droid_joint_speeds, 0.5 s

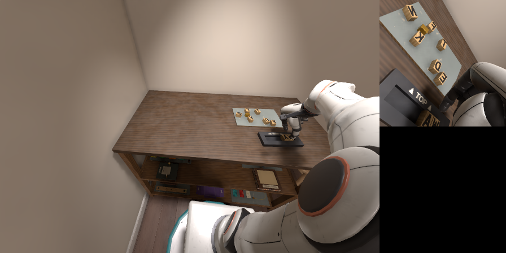R joints 33 -8 115 -7 44 -56, 496 -281 74, -11 -36 -93, 99 3 -12, 23, tips 21 36 176, 21 99 178, 9 61 103, -14 58 92, -31 56 81. Torso joints 328. Base. Camera 21 165 546, 69 8 -72, 11 -99 0

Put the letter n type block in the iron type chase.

[-0.06, 0.00, -0.02, 0.30, 0.05, -0.51, 0.83, 0.000, 0.000, 0.000, 0.000, 0.000, 0.000, 0.000, 0.001, 0.003, 0.000, -0.002, 0.000, 0.002, -0.001, 0.006, 0.000, 0.000, 0.000, 0.000]
